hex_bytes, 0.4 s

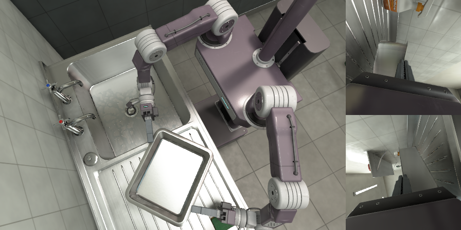R -97 939 167, 13 0 -99, 0 100 0, 2. L 79 937 -103, -99 1 17, -1 -100 0, 2. Camera 1090, 0 96 28, 100 0 0

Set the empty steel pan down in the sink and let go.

7C3A3E93480D7A77F7FF88BC5B370D7E3863811FF8
